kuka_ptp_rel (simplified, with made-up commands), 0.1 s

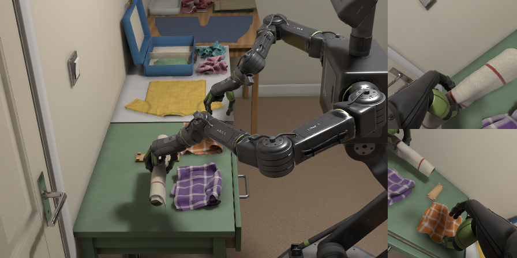R joints 92 59 -100 132 43 -74 82, 449 -192 924, 10 0 -100, 100 0 10, 50, tips 15 14 124, 24 79 126, 7 79 126, -10 40 66, -21 39 59. L joints 81 35 -91 90 33 -60 73, 644 145 904, 26 1 -97, -97 -1 -26, 32, tips 15 -19 125, 24 -67 126, 6 -66 126, -10 -43 56, -22 -42 51. Torso joints 383. Base. Camera 454 1514 1828, 5 -87 -50, -100 -3 -3

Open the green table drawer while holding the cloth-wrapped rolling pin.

R: PTP_REL {A1 0.01, A2 -0.02, A3 0.01, A4 0.05, A5 -0.01, A6 -0.06, A7 0.04}
R: GRIP(49.6)
L: PTP_REL {A1 0.00, A2 0.05, A3 0.00, A4 0.07, A5 -0.01, A6 -0.01, A7 0.02}
L: GRIP(17.5)
SET_base({forward -2.3, left -0.5, turn_left 0.01})
